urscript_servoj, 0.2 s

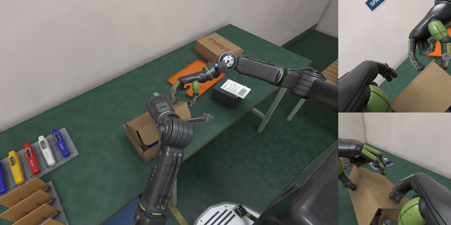R joints 52 38 -51 91 97 -50 3, 519 -48 900, -23 61 -76, 80 57 22, 38, tips 15 15 124, 24 69 125, 6 68 125, -9 41 64, -21 39 58. L joints 33 20 -38 124 8 -80 31, 505 52 921, 42 -11 -90, -85 30 -43, 76, tips 14 -1 124, 24 -92 126, 7 -92 125, -10 -40 66, -22 -39 60. Torso joints 359. Base. Camera 136 282 1445, 52 -37 -77, -61 -79 -3
servoj([0.9058, 0.6660, -0.8913, 1.5816, 1.6872, -0.8729, 0.0520]) # right
rq_move(153) # right
set_thumb([0.015, 0.015, 0.124]) # right
set_index([0.024, 0.069, 0.125]) # right
set_middle([0.006, 0.068, 0.125]) # right
set_ring([-0.009, 0.041, 0.064]) # right
set_little([-0.021, 0.039, 0.058]) # right
servoj([0.5795, 0.3538, -0.6700, 2.1711, 0.1455, -1.3922, 0.5446]) # left
rq_move(52) # left
set_thumb([0.014, -0.001, 0.124]) # left
set_index([0.024, -0.092, 0.126]) # left
set_middle([0.007, -0.092, 0.125]) # left
set_ring([-0.010, -0.040, 0.066]) # left
set_little([-0.022, -0.039, 0.060]) # left
set_torso([0.359])
set_base([0.000, 0.000, 0.0000])

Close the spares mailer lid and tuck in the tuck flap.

servoj([0.8749, 0.6790, -0.8934, 1.6085, 1.6764, -0.8519, 0.0517]) # right
rq_move(133) # right
set_thumb([0.015, 0.016, 0.125]) # right
set_index([0.024, 0.077, 0.125]) # right
set_middle([0.007, 0.078, 0.126]) # right
set_ring([-0.009, 0.041, 0.066]) # right
set_little([-0.021, 0.039, 0.059]) # right
servoj([0.5604, 0.3484, -0.6851, 2.1099, 0.1545, -1.3696, 0.5378]) # left
rq_move(56) # left
set_thumb([0.015, -0.002, 0.125]) # left
set_little([-0.021, -0.039, 0.060]) # left
set_base([0.000, 0.000, -0.0002])
